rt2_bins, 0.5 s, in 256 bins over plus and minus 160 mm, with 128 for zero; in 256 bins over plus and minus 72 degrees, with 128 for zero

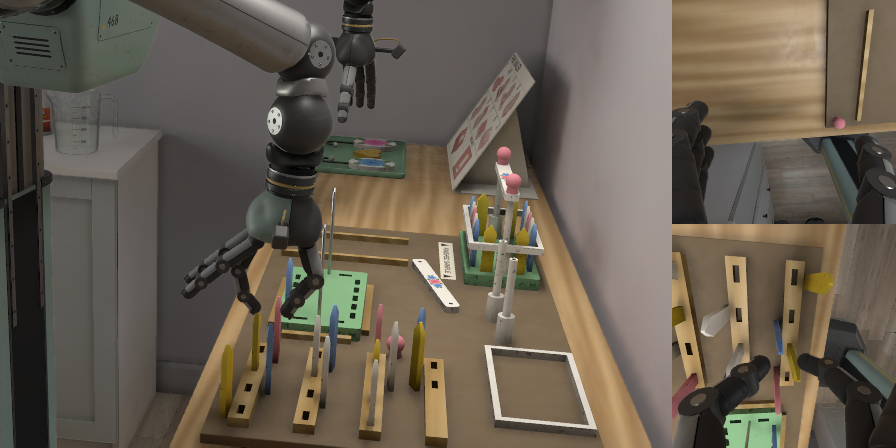R 492 -347 137, -9 -4 -99, -95 -29 10, 24, tips 0 -22 145, 23 102 129, 0 20 146, -23 103 129. L 407 425 228, 0 0 -100, 0 -100 0, 126, tips 0 76 145, 23 -74 147, 0 -74 147, -23 -74 147. Base. Camera 817 -1439 631, -21 92 -32, 97 24 7

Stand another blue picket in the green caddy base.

0 128 127 112 128 128 127 227 128 132 128 128 128 128 128 124 128 128 128 128 128 128 128 128 128 128 0 128 128 128 128 128 128 128 128 128 128 128 128 128 128 128
